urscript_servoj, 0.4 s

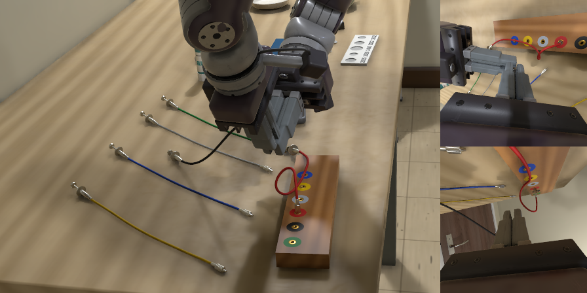R joints 13 82 33 32 -117 -72 34, 516 -99 81, 0 87 -50, -100 0 0, 6. L joints -19 65 27 54 55 35 -27, 518 -79 100, 1 -50 -87, 0 87 -50, 6. Torso joints 853. Camera 189 667 489, 42 -79 -44, -90 -42 -10
servoj([0.2240, 1.4278, 0.5745, 0.5548, -2.0432, -1.2566, 0.5969]) # right
rq_move(239) # right
servoj([-0.3292, 1.1398, 0.4703, 0.9481, 0.9524, 0.6172, -0.4743]) # left
rq_move(238) # left
set_torso([0.853])

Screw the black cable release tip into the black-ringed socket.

servoj([0.2255, 1.4323, 0.5706, 0.5522, -2.0450, -1.2593, 0.5993]) # right
rq_move(201) # right
servoj([-0.3297, 1.1408, 0.4691, 0.9485, 0.9491, 0.6169, -0.4712]) # left
rq_move(255) # left
